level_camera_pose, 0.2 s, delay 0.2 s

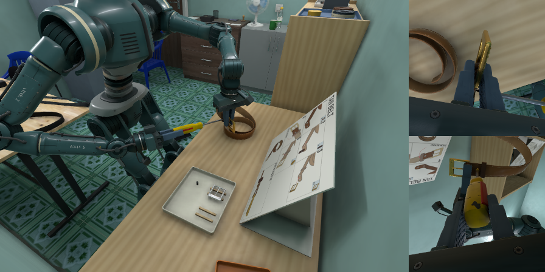R -96 447 579, 91 0 42, -40 35 85, 28. L 89 448 639, 1 100 2, -91 2 -42, 8. Base. Camera 568, 0 63 78, 100 1 0
R476612395591500542460535585028 L522612410501600502409502458008 B500500500

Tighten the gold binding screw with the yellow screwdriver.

R476612395591501542461463584000 L521612409501600502409501458000
